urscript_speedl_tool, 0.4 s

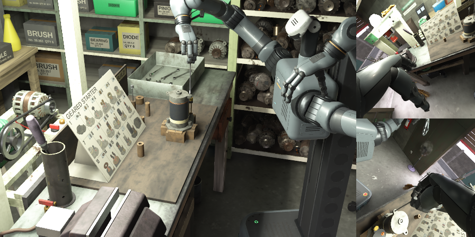R 45 682 1675, 0 100 -6, 22 -6 -97, 5, tips 17 38 123, 25 59 124, 6 59 124, -14 43 56. L 370 598 1197, 0 100 -1, 100 0 8, 96, tips 17 13 122, 29 -106 123, 6 -107 125, -18 -107 121. Base. Camera 1848, 0 49 87, 100 1 0

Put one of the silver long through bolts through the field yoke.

speedl(in_tool([0.000, 0.000, 0.017, 0.00, 0.00, 0.00]), a=5) # right
rq_move(255) # right
set_thumb([0.000, 0.000, 0.000]) # right
set_index([0.000, 0.000, 0.000]) # right
set_middle([0.000, 0.000, 0.000]) # right
set_ring([0.000, 0.000, 0.000]) # right
speedl(in_tool([0.000, 0.000, 0.000, 0.00, 0.00, 0.00]), a=5) # left
rq_move(0) # left
set_thumb([0.000, 0.000, 0.000]) # left
set_index([0.000, 0.000, 0.000]) # left
set_middle([0.000, 0.000, 0.000]) # left
set_ring([0.000, 0.000, 0.000]) # left
set_base([0.000, 0.000, 0.000])
